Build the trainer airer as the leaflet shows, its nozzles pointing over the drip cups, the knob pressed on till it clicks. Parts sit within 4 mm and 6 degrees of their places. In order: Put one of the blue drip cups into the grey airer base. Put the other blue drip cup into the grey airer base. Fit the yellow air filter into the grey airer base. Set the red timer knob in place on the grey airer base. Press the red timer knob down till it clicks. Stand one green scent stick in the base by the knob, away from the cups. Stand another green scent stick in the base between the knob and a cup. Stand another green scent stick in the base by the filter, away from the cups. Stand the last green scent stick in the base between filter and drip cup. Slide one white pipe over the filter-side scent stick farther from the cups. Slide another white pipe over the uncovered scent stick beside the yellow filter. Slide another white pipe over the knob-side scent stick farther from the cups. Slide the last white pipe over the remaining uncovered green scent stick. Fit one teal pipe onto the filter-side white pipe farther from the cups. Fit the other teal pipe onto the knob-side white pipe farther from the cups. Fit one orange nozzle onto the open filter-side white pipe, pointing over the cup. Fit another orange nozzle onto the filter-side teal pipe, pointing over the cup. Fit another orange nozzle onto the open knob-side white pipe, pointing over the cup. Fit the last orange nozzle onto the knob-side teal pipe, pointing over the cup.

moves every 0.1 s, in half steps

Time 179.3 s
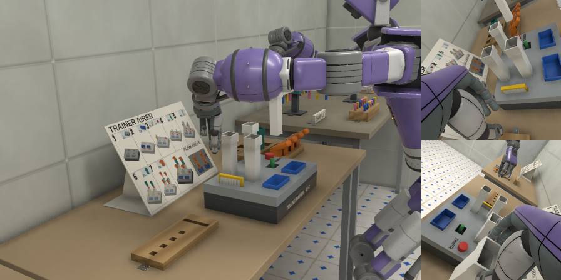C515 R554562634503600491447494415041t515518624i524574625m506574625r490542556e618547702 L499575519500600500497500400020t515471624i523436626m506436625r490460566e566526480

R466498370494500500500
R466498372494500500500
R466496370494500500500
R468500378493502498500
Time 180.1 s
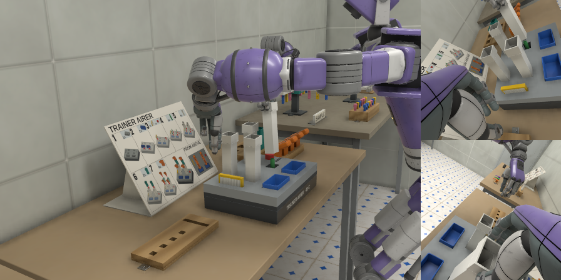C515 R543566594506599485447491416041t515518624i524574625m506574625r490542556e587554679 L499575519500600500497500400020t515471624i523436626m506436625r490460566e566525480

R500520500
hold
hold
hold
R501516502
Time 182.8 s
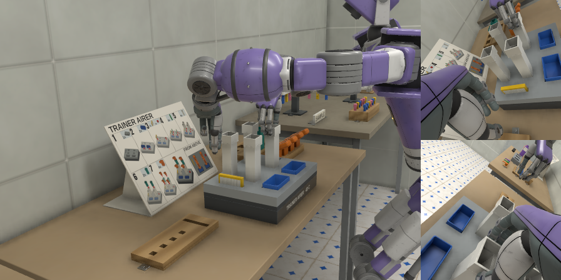C515 R545583589501600500447500415042t515518624i524574625m506574625r490542556e586560674 L499575519500600500497500400020t515471624i523436626m506436625r490460566e566526480

Ri500501500m500501500
Rt500499500i500502500m500502500
Rt500499500i500503500m500502500
Rt500498500i500503500m500503500
Rt500495500i500505500m500505500r500499504
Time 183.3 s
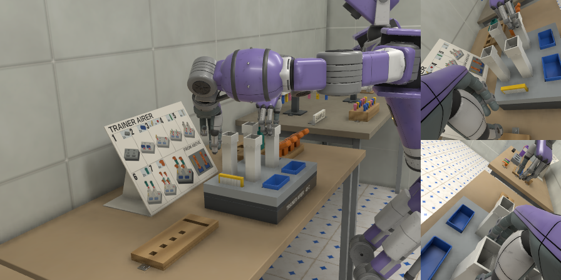C515 R545583589501600500447500415049t515514624i524578626m506578626r490542556e586560674 L499575519500600500497500400020t515471624i523436626m506436625r490460566e566526480

Rt500497500r500498506
Ri500502500r500498506
Rt500501500r500499506
hold
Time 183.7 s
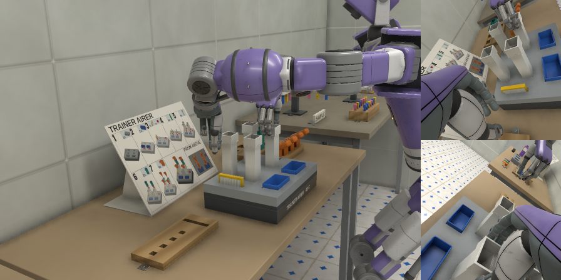C515 R545583589501600500447500415054t515512624i524581626m506581626r490540564e586560674 L499575519500600500497500400020t515471624i523436626m506436625r490460566e566526480

Rr500500503
R500486500
R500464500r500500501
R498442515
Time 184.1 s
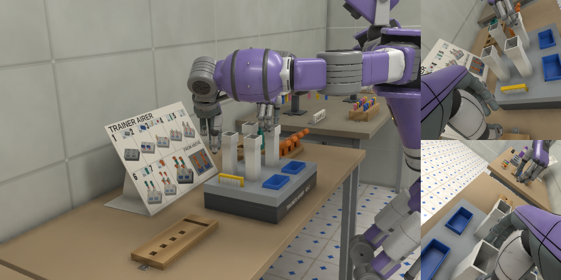C515 R545579589501600499447500415054t515513624i524581626m506581626r490540566e585559674 L499575519500600500497500400020t515471624i523436626m506436625r490460566e566526480

R497426543
R491442578
R488482609
R485520626
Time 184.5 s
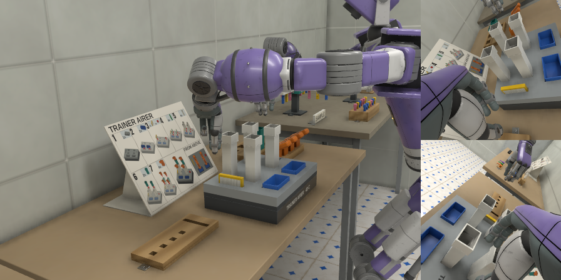C515 R543571607501600499447500415054t515513624i524581626m506581626r490540566e589553683 L499575519500600500497500400020t515471624i523436626m506436625r490460566e566526480

R485534633
R483534633503502501500
R483534633
R484532631
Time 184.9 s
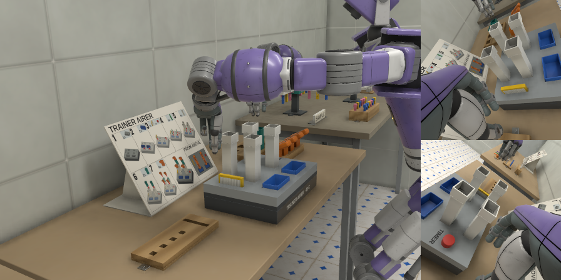C515 R540577634500600500446500416054t515513624i524581626m506581626r490540566e606553695 L499575519500600500497500400020t515471624i523436626m506436625r490460566e566526480

R484534631500500500500e559488534
R485536626
R484540624
R487546607501500502500
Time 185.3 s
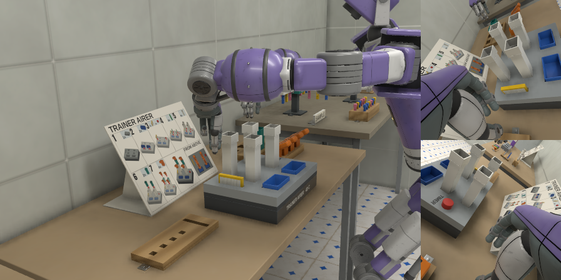C515 R537585660500600499446499416054t515513624i524581626m506581626r490540566e616552700 L499575519500600500497500400020t515471624i523436626m506436625r490460566e566526480

R490552581
R493558552
R495558531
R497558516
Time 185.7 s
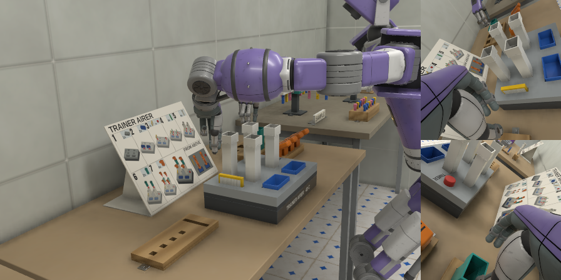C515 R536597670500600499446499416054t515513624i524581626m506581626r490540566e619554700 L499575519500600500497500400020t515471624i523436626m506436625r490460566e566526480

R499562509
R499560503
R500554500
R500540500
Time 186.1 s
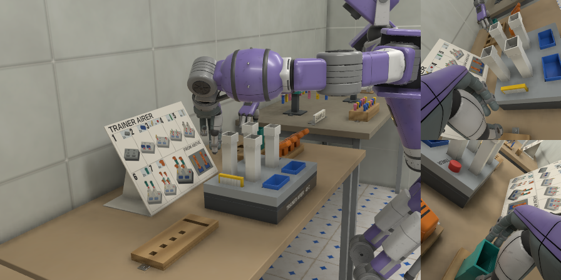C515 R536609671500600499446499416054t515513624i524581626m506581626r490540566e619559698 L499575519500600500497500400020t515471624i523436626m506436625r490460566e566526480

hold
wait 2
R500500500
Rt500505500i500495500m500495500
hold
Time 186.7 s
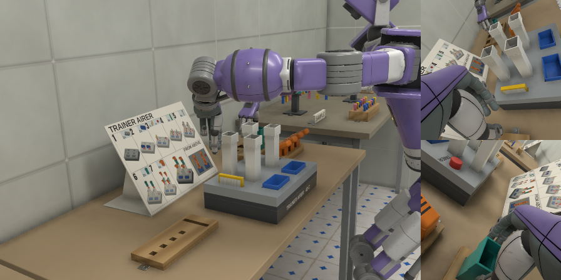C515 R535610671499600500446499416052t515513624i524580626m506581626r490540566e619560698 L499575519500600500497500400020t515471624i523436626m506436625r490460566e566526480

Rt500505500i500495500m500494500
Rt500504500i500495500m500494500
Rt500499500i500499500m500499500
Rt501510498i499495499m500495498r500500499
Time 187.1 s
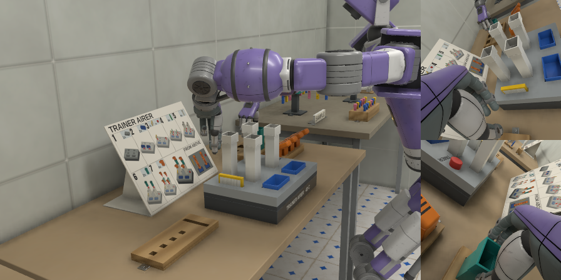C515 R535610671499600500446499416045t515516625i524575626m506575626r490540566e619560698 L499575519500600500497500400020t515471624i523436626m506436625r490460566e566526480

Rt502522496i499491498m500491497r500500497
Rt502530492i498486497m500487495
R500486500r500500497
R500464500t502529492i499485497m499486496r500500497e500480508
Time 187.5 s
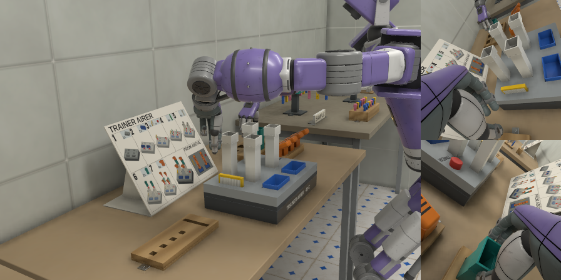C515 R536609671500600500446499416041t515519624i523575625m507575625r490540563e619560698 L499575519500600500497500400020t515471624i523436626m506436625r490460566e566526480

R496432495
R493402483r500500497
R482396457497500499500
R466412425m500485496r500501497
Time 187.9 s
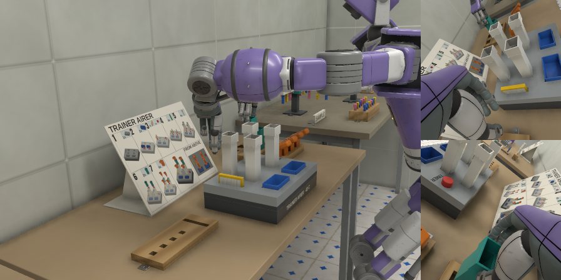C515 R534592667499600499446499416041t515519624i524575625m506575625r490540559e616554699 L499575519500600500497500400020t515471624i523436626m506436625r490460566e566526480

R454430399495500497500
R448442388495500497500
R447444385493500498500r500501499e417488455
R447446385
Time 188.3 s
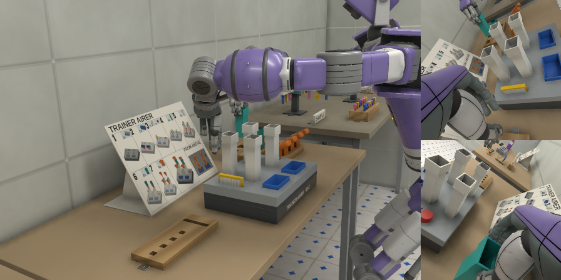C515 R524578645501600496446497416041t515519624i524575625m507575625r490541557e600552692 L499575519500600500497500400020t515471624i523436626m506436625r490460566e566526480

R448446388494502500500
R448446388494500500500r500501499
R448448388493500498500
R447446385
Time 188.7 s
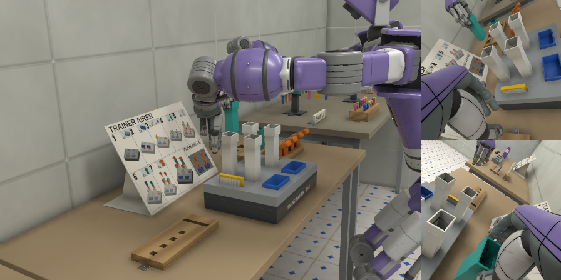C515 R513567622503600492446494416041t515519624i524575625m507575625r490542556e583548678 L499575519500600500497500400020t515471624i523436626m506436625r490460566e566526480

R455446384494500500500
R467446382494500500500e446460422
R483448379494500500500e456460426
R499446375496500499500
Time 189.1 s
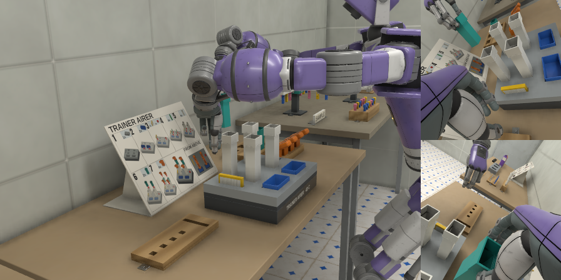C515 R506556597504599488446492416041t515519624i524575625m507575625r490543556e571540661 L499575519500600500497500400020t515471624i523436626m506436625r490460566e566525480

R511456381496500499500
R517464392494502500500
R516486417
R510516457498500501500
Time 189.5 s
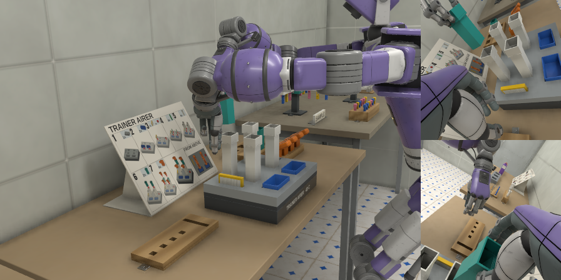C515 R508549575504599485445490417041t515519624i524575625m507575625r490543556e566536649 L499575519500600500497500400020t515471624i523436626m506436625r490460566e566526480

R504530486
R500520500
hold
hold
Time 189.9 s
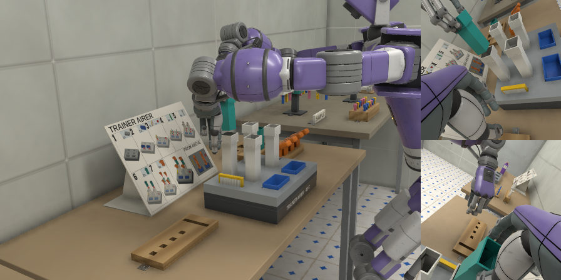C515 R509553573504599485446490417041t515519624i524575625m507575625r490543556e567538649 L499575519500600500497500400020t515471624i523436626m506436625r490460566e566526480

hold
R500506500
R502510499
R502514499
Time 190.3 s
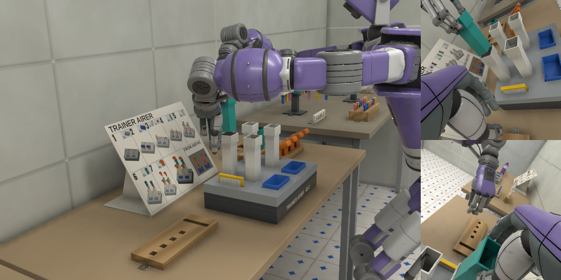C515 R509554573504599485446490417041t515519624i524575625m507575625r490543556e567539649 L499575519500600500497500400020t515471624i523436626m506436625r490460566e566526480

R500512500
R499508503
R499504504
R498502507
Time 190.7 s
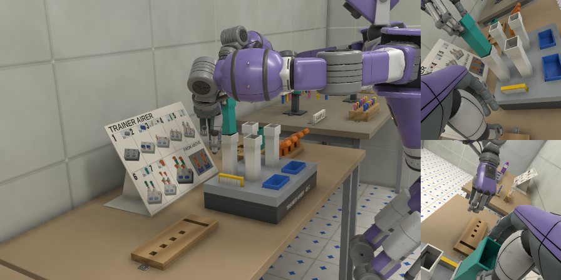C515 R509556574504599485446490417041t515519624i524575625m507575625r490543556e567540649 L499575519500600500497500400020t515471624i523436626m506436625r490460566e566526480

R499502504
R501506497504500501500
R504510486512500505500
R507514477521500506500
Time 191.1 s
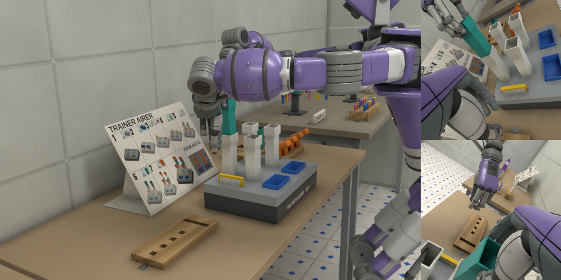C515 R509558573502600490446493416041t515519624i524575625m507575625r490543556e567540649 L499575519500600500497500400020t515471624i523436626m506436625r490460566e566526480

R511518474523500507500
R507518481514500506500
R502516493
R500512500
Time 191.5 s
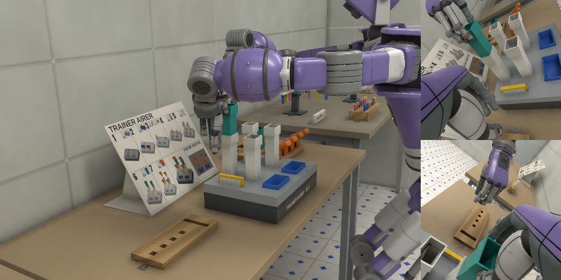C515 R510561570499600499446499416041t515519624i524575625m507575625r490543556e566539645 L499575519500600500497500400020t515471624i523436626m506436625r490460566e566526480

R500508500
hold
hold
hold
Rt503522495i499488498m499489497
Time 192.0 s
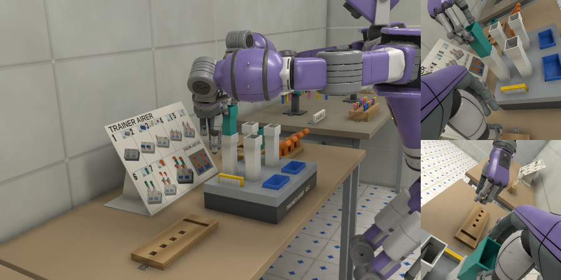C515 R510562570499600499446499416041t515519624i524575625m507575625r490543556e566539645 L499575519500600500497500400020t515471624i523436626m506436625r490460566e566526480

Rt501507499i499496499m500496499
Rt500499500i500501500m500501500
Rt499499500i500501500
Rt500499500i500502500m500502500
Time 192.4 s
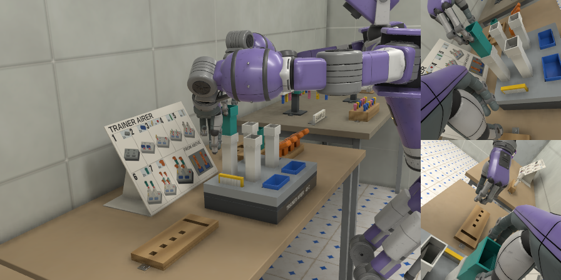C515 R510562570499600499446499416045t515516624i524576625m507576626r490543556e566539645 L499575519500600500497500400020t515471624i523436626m506436625r490460566e566526480

Rt500499500i500502500m500502500
Rt500495500i500506500m500506500r500499502
Ri500504500m500505500r500499505
Rt500497500m500503500r500498506
